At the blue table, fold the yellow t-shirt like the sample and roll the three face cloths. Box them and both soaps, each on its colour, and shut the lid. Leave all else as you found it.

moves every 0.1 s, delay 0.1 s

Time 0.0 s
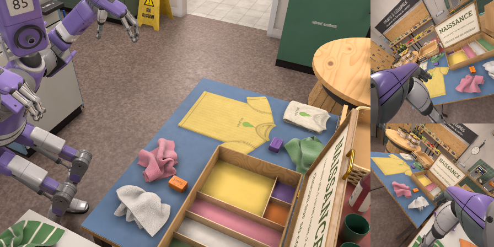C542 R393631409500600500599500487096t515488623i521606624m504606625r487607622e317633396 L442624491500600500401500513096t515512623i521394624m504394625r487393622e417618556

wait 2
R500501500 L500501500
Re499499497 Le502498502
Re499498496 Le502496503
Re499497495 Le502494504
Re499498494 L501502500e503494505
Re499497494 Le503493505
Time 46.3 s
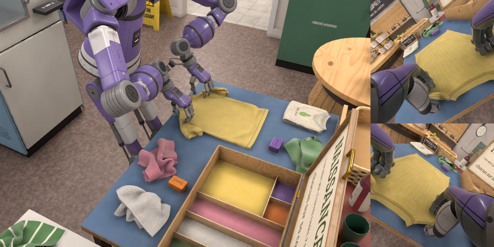C542 R493721511501600500590500456035t515522624i521572625m504572625r488573622e448655451 L512721549500600500410500544036t515479624i521428625m504428625r488427622e537645612

hold
R500500497 L502500502
R499500494 L504500505e498499510
R497500490 L507501508e497499516
R496501488 L508501510e497498519
R496501486 L509501511
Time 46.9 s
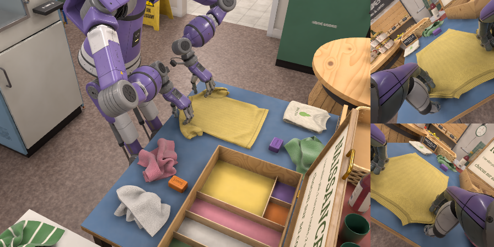C542 R493721508501600500590500456035t515522624i521572625m504572625r488573622e446653450 L514721551500600500410500544036t515479624i521428625m504428625r488427622e537644615

R497501486 L509500511
R497501485 L510501512
R496500484e491489492 L510501512e496495520
R496500484 L510500512e493497523
R496500485 L510500512e493495521
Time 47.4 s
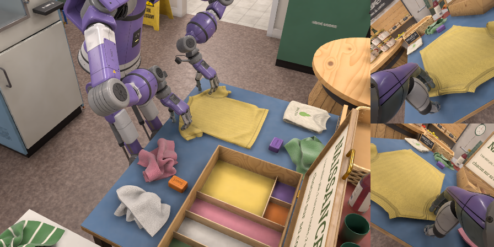C542 R491721500501600500590500456035t515522624i521572625m504572625r488573622e441649445 L519721557500600500410500544036t515479624i521428625m504428625r488427622e535642625

R496500484 L511500513
R496500484 L511500512
R496501484 L511500512
R496500484m500501500 L511500513
R496500484 L511500513
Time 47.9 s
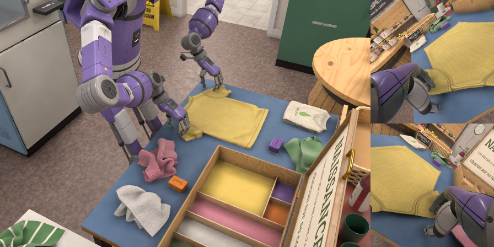C542 R489721491500600500590500457035t515522624i521572625m504572625r488573622e433642441 L525721564500600500410500544036t515479624i521428625m504428625r488427622e532637636

R497500484 L511500512
R497500484 L511500512
R497500484 L511500512e491495517
R497499484 L511500512
R496499484 L511499513
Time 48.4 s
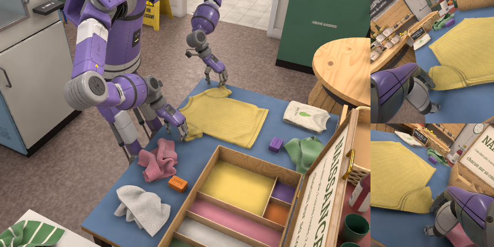C542 R488721484500600500590500457035t515522624i521572625m504573625r488573622e427639439 L530721570500600500410500544036t515479624i521428625m504428625r488427622e529634642

R496497484 L511497513
R497495484 L511495512
R500492488 L510492507
R503488492 L508488502
R505482495e499488497 L507482498
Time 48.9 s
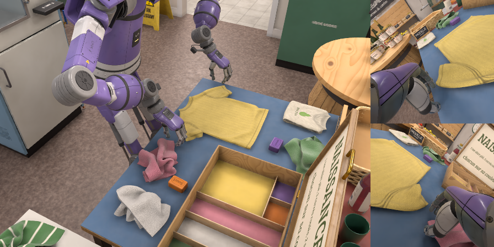C542 R487719476501600500590500457035t515522624i521572625m504573625r488573622e421633437 L535719575500600500410500544036t515479624i521428625m504428625r488427622e525630649

R507476496 L507476496
R507476498 L506476496
R506481498 L505480496
R504489499 L503489498
L501496499
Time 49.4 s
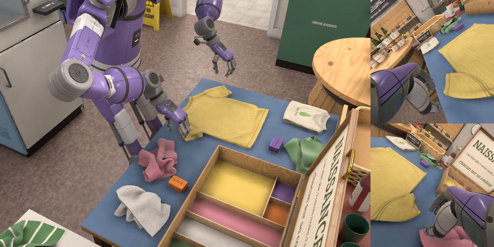C542 R490708475501600500590500456036t515522624i521572625m504573625r488573622e419628436 L538708574500600500410500544036t515479624i521428625m504428625r488427622e524625652

hold
hold
R501499502500497500500 L501500499500502500500i500499500r500501500
R502499503500494500500m500499500r500499500 L503500499500505500500i500501500
R504499505500491500500 L505499498500508501500
R506499507501489500500 L506499497500510501500
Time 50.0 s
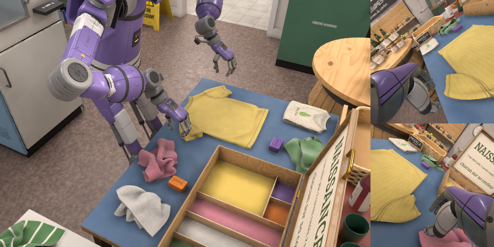C542 R490708476500600500592500460035t515522624i521572625m504572625r488573622e419627436 L539708573500600500412500547036t515479624i521427625m504428625r488428622e524624652

R508499510501487500500 L507499496499511500500
R508499512501486500500 L508499496499512500500
R509499513501486500500 L508499495500512501500e502492500
R509499514501486500500 L508499494500512501500t500499500
R510499515501486500500 L509499493499512500500t500495499i500502500m500501500
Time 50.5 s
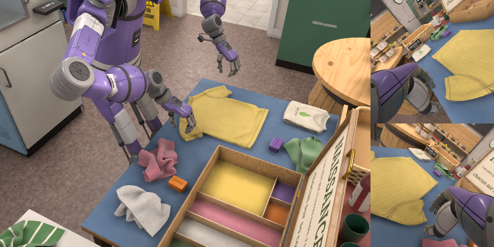C542 R494707482500600502599500484035t515522624i521572625m504572625r488572622e422627436 L543707571499600500424499565035t515478624i521429625m504428625r488428622e524621653

R511499516501486500500 L510499493499512500500t500499500i500500501
R512499517500487500500e519498499 L511499493500511501500
R512500518500486500500 L511499493500512501500r500501500
R512500519501486500500 L511500492500512501500i500501499
R512499520501486500500t500501500 L512500491499512500500e507497492
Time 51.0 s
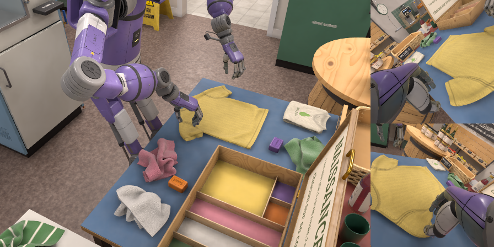C542 R499707489499600502600501507035t515522624i521572625m504572625r488572622e430626436 L548707568498600500438499578033t515477624i521428626m504429625r488428622e526619651

R513499521501487500500 L512500491499511500500e507499492
R514499522501487500500 L512499491499511501500e508498490
R514500523501486500500 L513500491500512501500e510496487
R515499524501486500500 L514499489500512500500e511494485
R514501524501486500500 L513500489500512500500e512494483
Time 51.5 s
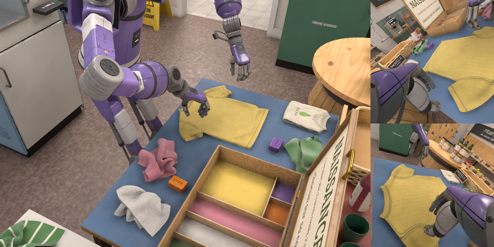C542 R507706502498600503594500534034t515523624i521572625m504572625r488572622e445626438 L555707563496600499458499591033t515477624i521430625m504429625r488429622e531616644

R515500524501486500500i500499500 L513500489500512501500i500499500e511495483
R515500525501486500500 L514499489500512501500t500495499i500501500m500501500e510499483
R516499526501486500500 L515499488499512500500t500499500i500500501e508505485
R515500526501487500500 L514501488499512500500t500496499i500502500m500501500
R516499526500487500500 L513500488500512500500t500502500i500499500r500501500
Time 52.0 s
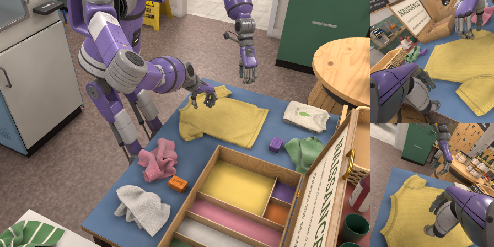C542 R514707515497600504583500556034t515523624i521571625m504572625r488572622e462623444 L562707557495600500478499597030t515475624i521430626m504430625r488429622e536617636

R516500527500486500500 L513500487500511500500i499500500
R516500527500487500500t500501500r500499500 L514500487499510500500t500502501i500499500
R517501529500489499500t500501500m500499500e534490525 L514501484499507500500i500501500
R518502531500492499500t500500499 L513502481500505499500t500501500
R519504533500493499500t500499500 L512504477500503498500t500499500
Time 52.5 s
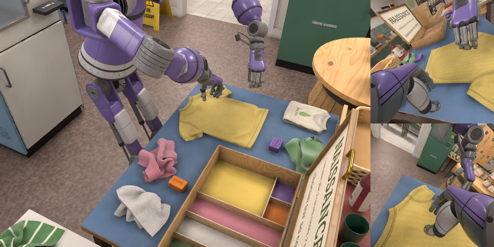C542 R522707528497600503570500572033t515523625i521571625m504571625r488571622e477618453 L568707551495600499494500600031t515476624i521430625m504430625r488430622e539622630

R520506536499492499500 L513506473500503498500t500499500
R522507538499492498500 L513507471500502498500
R523507540499492498500i500501500e524513534 L513508469500502498500
R522508539499493498500t500501500i500499500e517522531 L512508469500502498500t500501500
R521508539499493499500i500499500e513527530 L512508468500503498500
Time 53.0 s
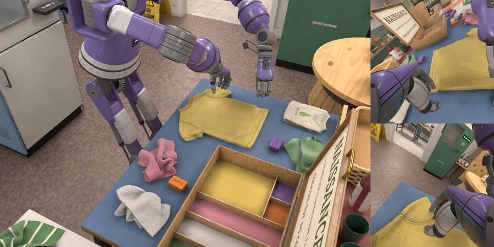C542 R533710549498600501558500581034t515522624i521571625m504571625r488571622e493622475 L576710535498600500499500600030t515475624i521431625m504430625r488430622e543629612

R519505532500494499500e509523525 L511506474
R513505524500495499500e505519519 L507506481500501499500
R508502513e502511510 L504502489
Lt500499500
L500501500
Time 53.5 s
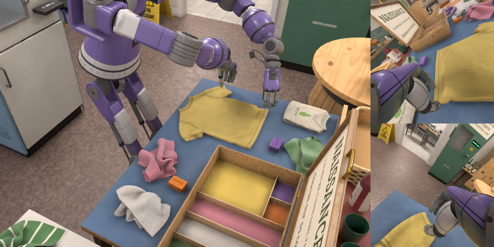C542 R540713561499600500551500586033t515523624i521570625m504571625r488571622e496629483 L580712525499600500502500600031t515476624i521431625m504430625r488430622e543632602

hold
R500501500 L500501500
R499506499 L500506500
R499512499 L500512500
R499515498 L499515500
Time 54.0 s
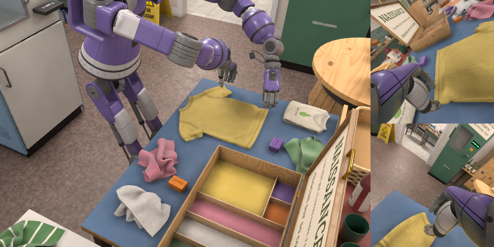C542 R540714561500600500551500586033t515523624i521570625m504571625r488571622e495631483 L580714525500600500502500600030t515475624i521431625m504430625r488430622e543634601

R499516499e496515501 L499515499
R499515499e494516500 L500514499
R499514498e494516501 L500514499
R500508499 L500509500
hold
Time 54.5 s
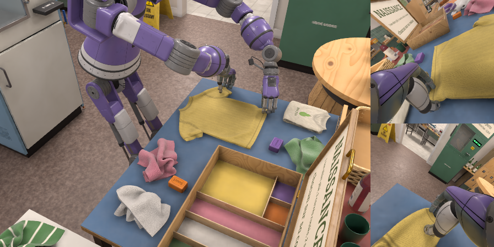C542 R539721561500600500551500586032t515523624i521570625m504571625r488571622e493638484 L580721525499600500501500600030t515475624i521431625m504430625r488430622e541639598

Ri500501500
hold
Rt500502500i500499500m500498500r500498500 Lt500499500i500501500m500502500r500502500
R499502499t501510498i500496499m500497499r500494500 L500502500t500494499i500503500m500501500r500506500
R499502498t502523493i500489497m500494498 L500502499t500498500i500501500r500502500
Rt504535486i499481494m500490496 Lt500494499i500503499m500501500r500504500
